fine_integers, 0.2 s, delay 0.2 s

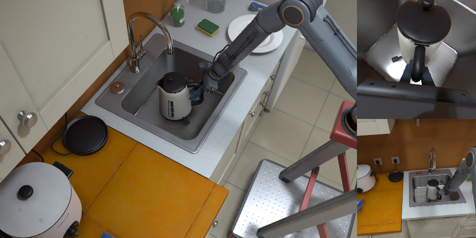R 686 -27 851, 46 22 -86, 44 -90 0, 24. Camera 279 930 2189, 25 -50 -83, -89 -46 1
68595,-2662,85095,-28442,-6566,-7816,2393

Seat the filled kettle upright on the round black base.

65931,2198,92165,-28238,-6645,-8157,33
